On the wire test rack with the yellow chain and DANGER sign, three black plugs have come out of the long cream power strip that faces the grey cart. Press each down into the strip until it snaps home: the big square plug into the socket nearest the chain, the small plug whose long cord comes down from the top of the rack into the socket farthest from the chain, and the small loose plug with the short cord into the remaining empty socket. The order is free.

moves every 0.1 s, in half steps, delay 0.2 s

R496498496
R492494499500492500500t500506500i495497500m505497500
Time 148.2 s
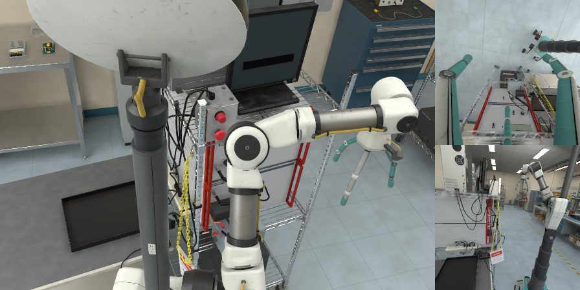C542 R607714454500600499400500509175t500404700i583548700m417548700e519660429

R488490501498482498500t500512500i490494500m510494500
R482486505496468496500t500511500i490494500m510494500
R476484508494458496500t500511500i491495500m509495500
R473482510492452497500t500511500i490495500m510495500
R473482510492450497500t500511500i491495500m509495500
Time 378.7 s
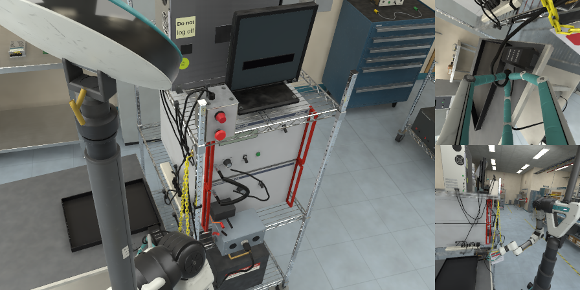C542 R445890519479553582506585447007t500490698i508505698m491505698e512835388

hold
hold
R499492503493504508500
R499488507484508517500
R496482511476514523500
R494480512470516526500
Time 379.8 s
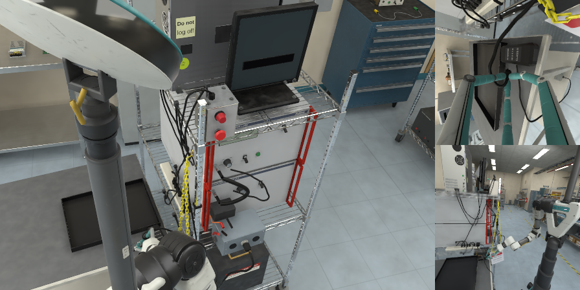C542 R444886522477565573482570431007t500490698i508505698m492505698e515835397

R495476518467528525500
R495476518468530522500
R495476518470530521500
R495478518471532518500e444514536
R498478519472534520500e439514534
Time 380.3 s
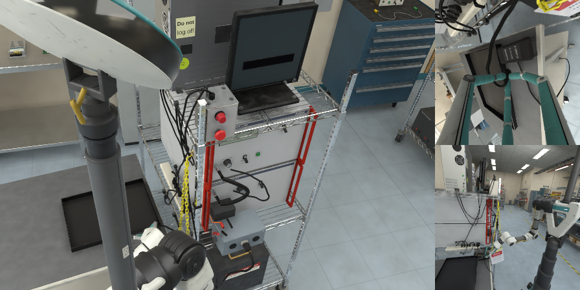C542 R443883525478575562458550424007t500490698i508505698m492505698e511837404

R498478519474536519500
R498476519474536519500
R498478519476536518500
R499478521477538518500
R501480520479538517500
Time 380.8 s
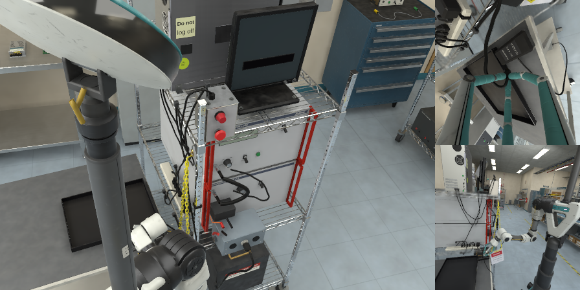C542 R443880529480583552436529429007t500490698i508504698m492506698e499840411

R501478520479540517500
R502478521481542516500e430500534
R502478523484544512500e427496533
R502480523485546510500t500510497i487493495m511492496e427494533
R504480522487546506500e431492536
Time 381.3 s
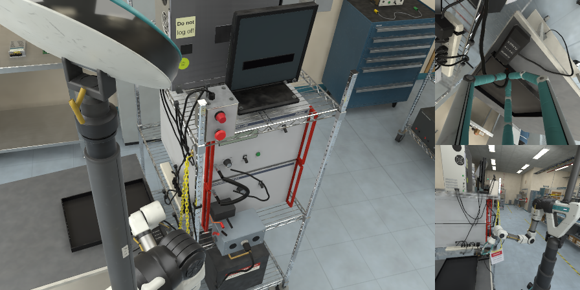C542 R443877533483587546417512446007t500490698i509504698m493506698e487841417

R505480524488546503500t500511496i485493494m512491495
R508480525489548501500t500512496i483492493m514490494
R509480527490548498500t500514495i481491492m515488493
R510482526490548498500i481490492m516488493
R510482526492548497500t500514495
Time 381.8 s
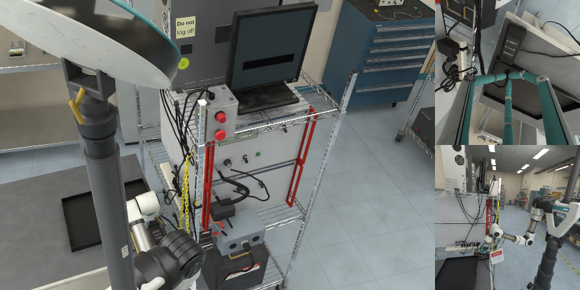C542 R445874538493591542404505473006t500490698i509504698m494507698e473839424

R511482528492548497500
R513482527494548496500
R514482529495548498500
R517484530496548500500
R517482530496548500500
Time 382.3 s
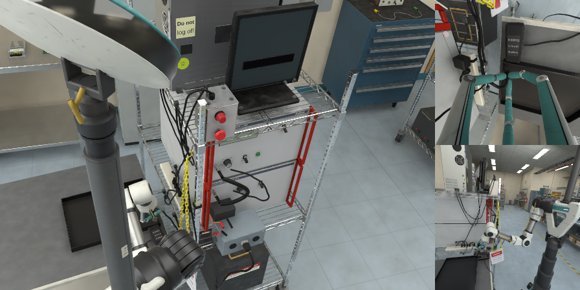C542 R448871543508593536400506505006t500490698i509503698m495507698e463836433

R517482532496548502500
R517482532496548502500
R519484531500548504500
R520484528502548504500
R519484526503546505500
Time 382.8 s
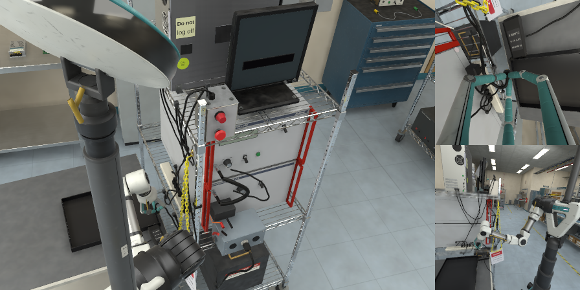C542 R452868549518594529407506536006t500490698i509503698m495507698e455830442

R517482525505544506500
R515484522504536505500t500509497i486495495m508491496
R513488518506530504500
R510490511504520503500
Rt500510497
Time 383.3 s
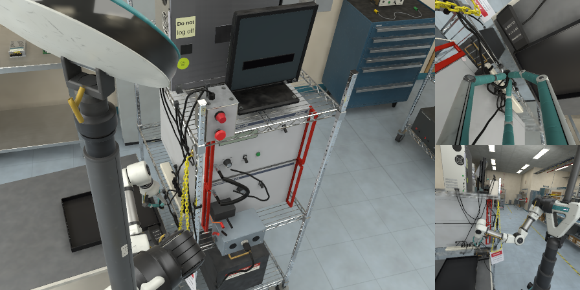C542 R456866554523594525421502561006t500490698i510503699m495507698e451826449

R502494499
hold
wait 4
R500494496
hold
hold
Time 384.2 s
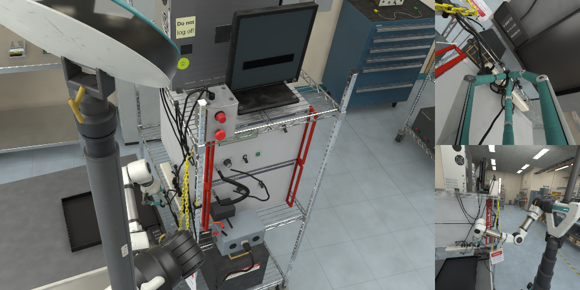C542 R457865555523594525425501566006t500490698i510503699m495507698e450824451

hold
hold
R507496501503510501500
R515496504504522505500
R522496509507532505500
R525496510508538507500
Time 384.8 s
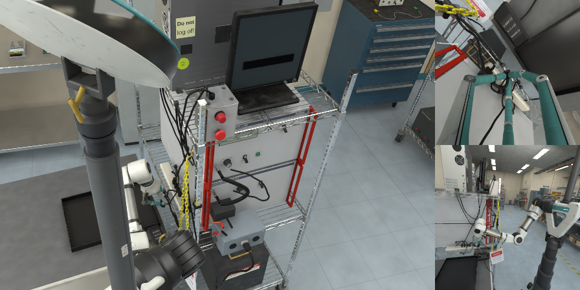C542 R457865555524594525426500568006t500490698i510503699m495507698e450824451

R528496511508542507500
R528496511508542507500
R528496513508542507500
R527496514510542506500
R528498513509542505500
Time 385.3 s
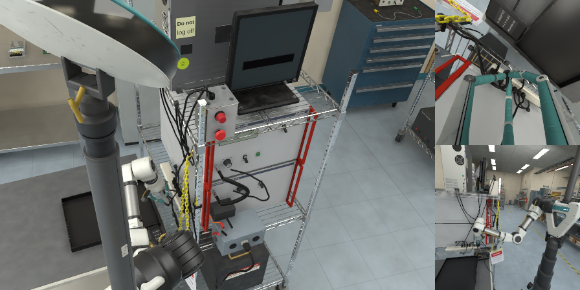C542 R462865558526594523446494584007t500490698i510503699m495507698e449822453

R526498512510542506500
R526496512510542506500
R526496512510540506500
R527498514510540506500
R527498514509540505500
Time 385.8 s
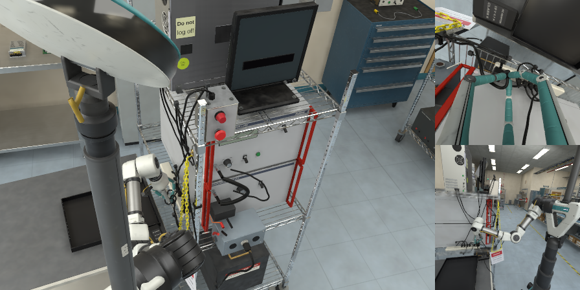C542 R467865561528594521472487595007t500490698i510503699m495507698e448820457

R528498516512542506500
R527498514512542506500
R527498514512542506500
R528498516511542504500
R526500516511542504500
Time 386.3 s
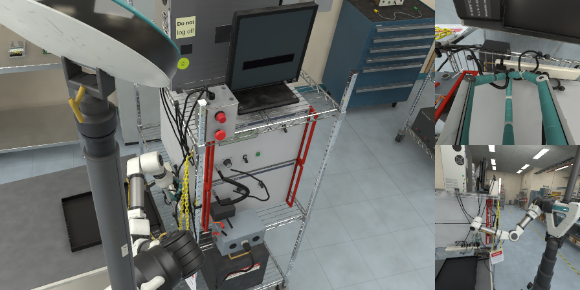C542 R473865564530593520499480598007t500490698i510503699m495507698e448817461

R522500518511542504500
R519500520512540506500
R513500523512538506500
R510502522511534504500t500512496i483493494m511490495
R507500519508528503500t500513495i481492492m513488494
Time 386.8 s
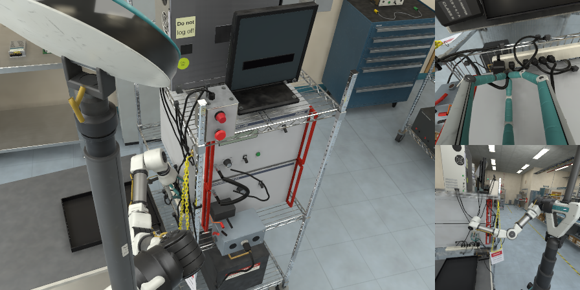C542 R477866568533593517526474593007t500490698i510503699m495507698e448814465

R503500512t500515494i479491491m515487492
hold
hold
Rm514487493
hold
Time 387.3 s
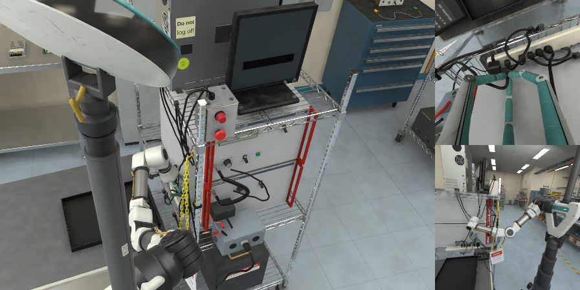C542 R478867571534593516540471587006t500491698i510502699m496507697e448810469

hold
R499496507501506502500
R497496517502510504500
R495498527503514505500
R494500529503514505500
R492504530502512508500
R494510529500510509500
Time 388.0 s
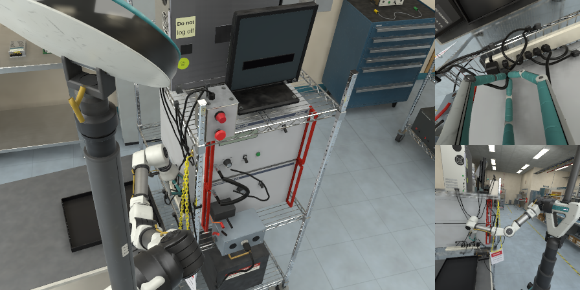C542 R478866573533593515544471585006t500490698i510502699m496507697e449808472

R494522525
R495532518499504507500
R496538511499502507500
R495544504499500507500
R496546500
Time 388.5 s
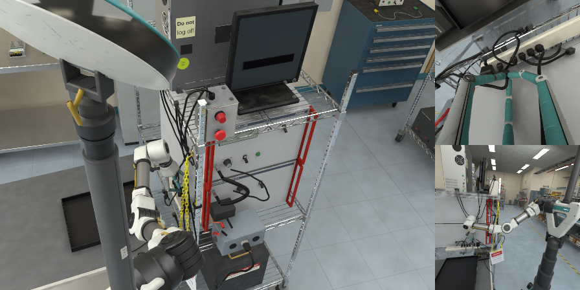C542 R477867578531594513550473582006t500490698i509502698m495507698e451802479

R493548499498498505500
R496540495
R497516495499500503500
hold
hold
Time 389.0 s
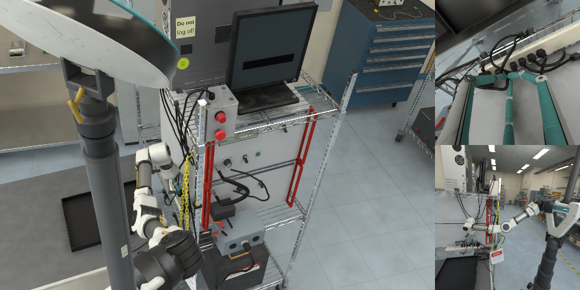C542 R476873579528595512551475582005t500492697i508502698m495509698e452802480

hold
R499510494
R499508494
R500500496500502500500
R502490495502506499500
R505484496504512498500
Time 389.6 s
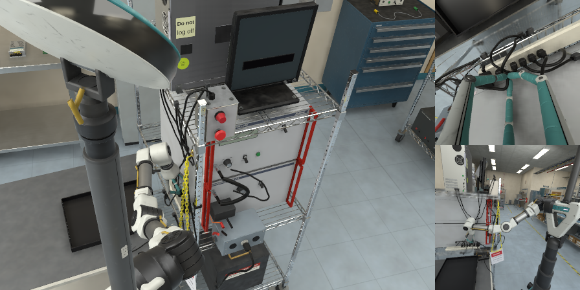C542 R476873579527596512552475582005t500492697i508502698m495509698e452802480

R507484497506516499500
R510490497506516499500
R513496498506514499500
R513506498505512497500
R511516499504508498500
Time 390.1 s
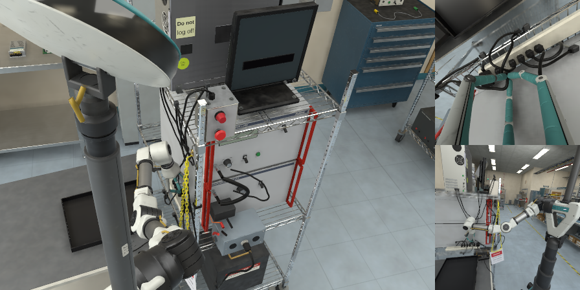C542 R477872579528595512558473577005t500492697i508502698m495509698e452802479

R508522498502506499500
R505524497
R505524497
hold
hold
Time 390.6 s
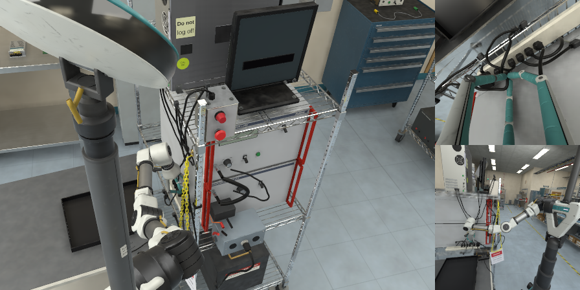C542 R478873580529595513562471573005t500492697i508502698m495509698e453802480

hold
hold
R506514495501500493500
R504512494505500487500
R502514495506498484500
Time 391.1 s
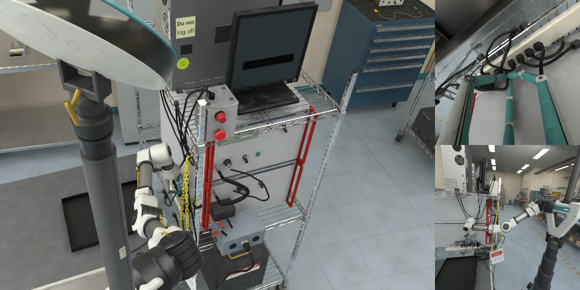C542 R477874580529595512562472573005t500492697i508501698m495509698e453801481

R502514495507498483500
hold
R505514496
hold
hold
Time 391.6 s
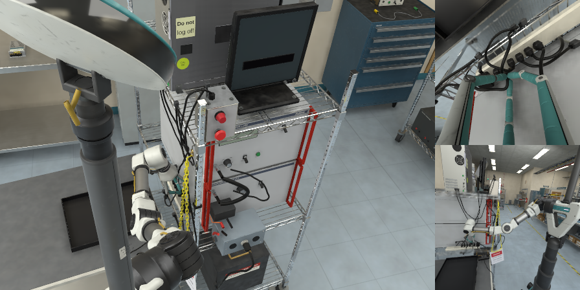C542 R477874580536592516559464572005t500492697i508502698m495509698e452803478

R505502496
R505492496499502498500
R505484497500510504500
R506482499502518513500
R507482501505528520500
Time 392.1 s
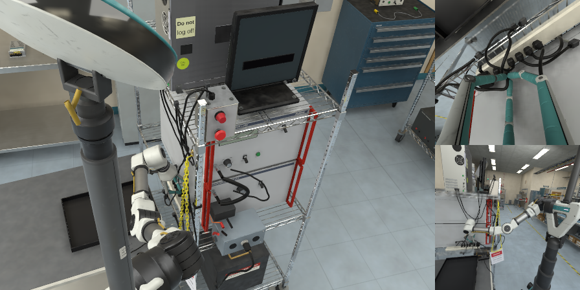C542 R477873580537592516559464572005t500492697i508502698m495509698e452804478

R508482503507536523500
R508484503505540524500
R510488502503542525500
R510492502502544523500
R510494502502542523500
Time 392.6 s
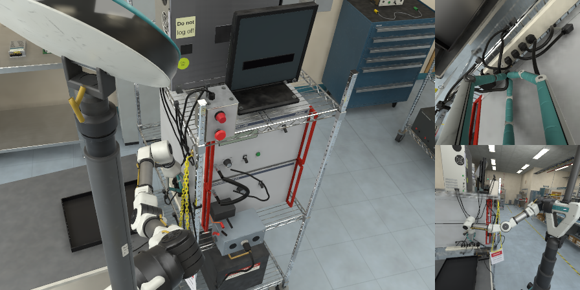C542 R478871580527596511577471558006t500491698i509500698m496509698e452801480

R509492500503532516500
R506492499503520510500
hold
hold
hold
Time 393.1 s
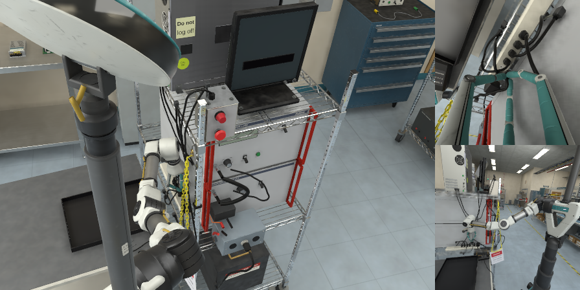C542 R478871581518598507590480539006t500491698i509499698m497509698e454796484

hold
R503500496503502501500
R498508496504504498500
R497514495504506498500
R497520495504506500500
R499522494
R499524494499504503500
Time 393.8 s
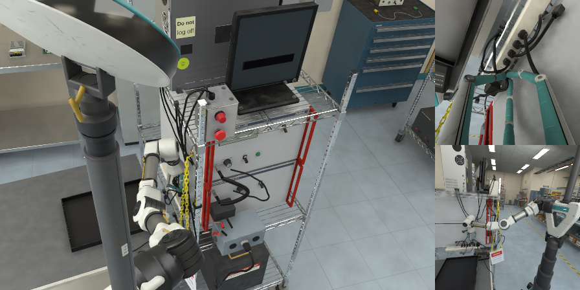C542 R478872581519598508591479537006t500491698i509499698m497509698e454797484

R501524493
R501526493497500504500
R501524493
hold
hold
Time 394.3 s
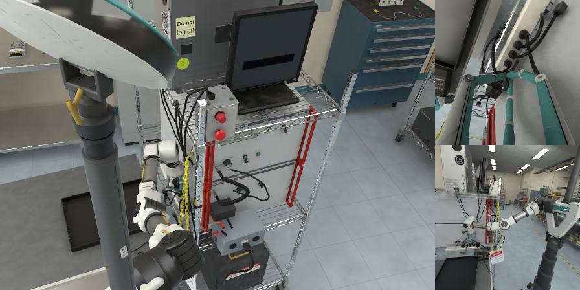C542 R478874580518598509592480534006t500491698i509499698m497509698e454797484

hold
R499518494496500502500
R497518493495500504500
R494518492495500507500
R491518491494500510500
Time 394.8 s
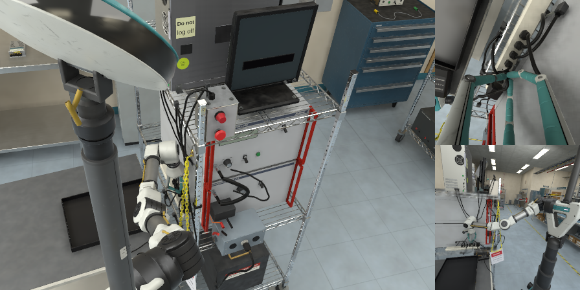C542 R477875580517598509592481535006t500491697i509499698m497509698e455797484

R490518489492498511500
R489520490492498511500
Rt500509498i485496495m509487495
Rt500503500i492499498m503490498
hold
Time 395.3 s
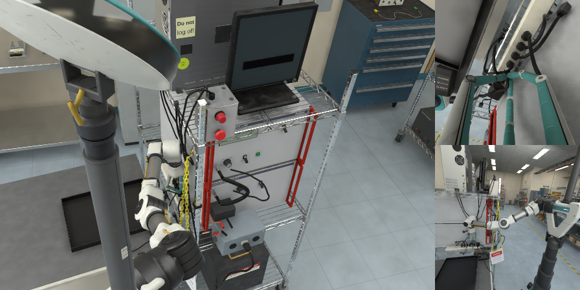C542 R477875580512599506593487535005t500493697i508501698m496511698e456795486

hold
Rt500504499i489496497m506488497
Rt500505498i488495496m507487496
Rt500506498i487494495m509486495
R497522493t500507498i485493495m510485495
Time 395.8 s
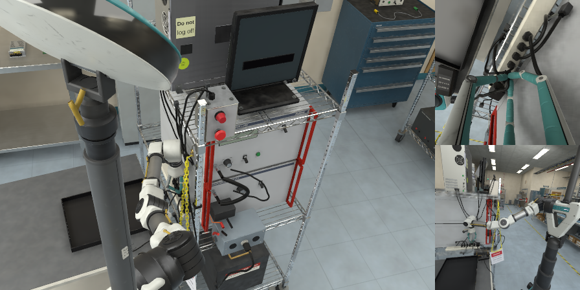C542 R476875579511599506593488535006t500494697i509503699m495512698e456795486

R499524494t500508497i484493493m511484494
R502528495t500509497i482492493m513484493
R502530495t500510496i481491492m514483492
R502532495t500511496i480491492m515482492
R502534495496500502500
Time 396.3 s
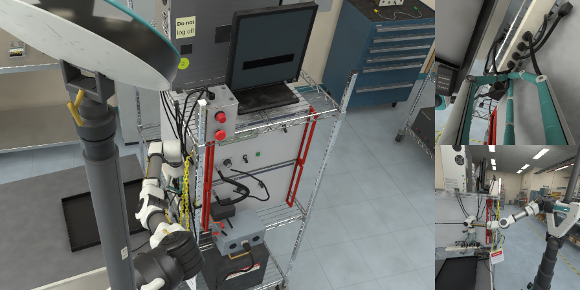C542 R477875580511599506593488535005t500494697i508502698m495511698e456795486

R502534495
hold
hold
R502526495
R502518495
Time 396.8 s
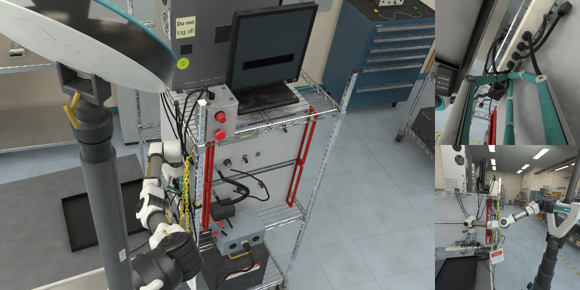C542 R477875580511599506593488535005t500493697i508502698m495511698e457794487

R502510495496496502500
R502502495496490502500
R502500495496482500500
R501500493495472498500
R498502492496466495500e496496502
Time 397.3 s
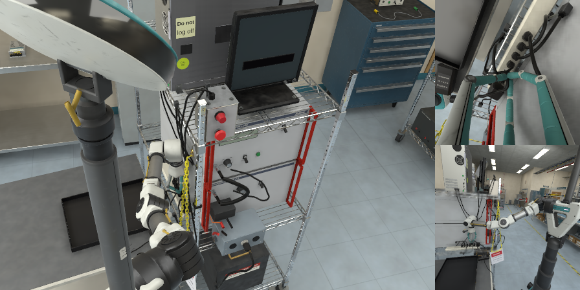C542 R477875580510599506592488538005t500493697i508501698m496510698e457795487

R498506492496464495500e500498500
R498512492496472497500
R498516492
R500520491
R500522491
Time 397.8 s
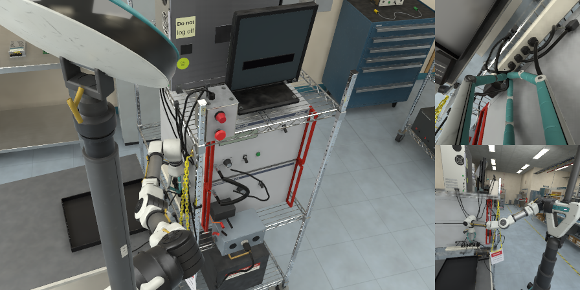C542 R477874580511599506583488555005t500493698i508501698m496510698e456795486

R503524492
R503526492
hold
hold
hold
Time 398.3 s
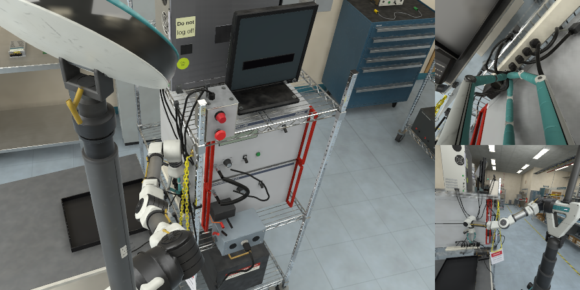C542 R476875580511599506582488556005t500492697i507500698m496510698e456795486

hold
R504512494497500499500
R502504495499502498500
R501496493499506498500
R501490493499508498500
R498488492500510500500
